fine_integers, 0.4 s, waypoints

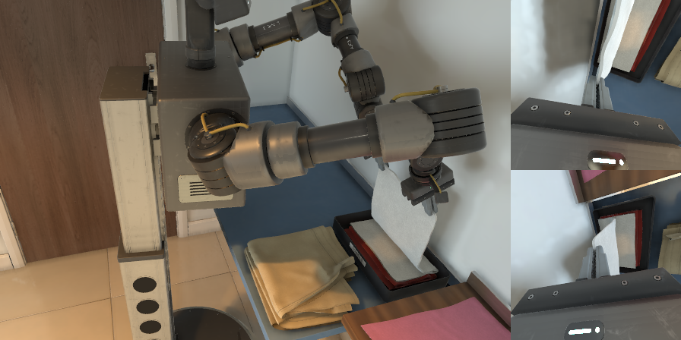R 603 -178 273, 42 7 -91, -90 -13 -42, 4. L 573 37 267, 43 6 -90, -89 -13 -43, 3. Base. Camera -6 -912 924, 17 81 -56, 98 -17 5
60317,-17809,27323,-20999,18196,-3978,371,57302,3674,26669,-20991,18187,-4118,286,0,0,0

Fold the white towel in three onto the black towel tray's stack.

58153,-18062,24893,-21337,18461,-3623,628,55153,3433,24179,-21284,18501,-3757,0,0,0,1
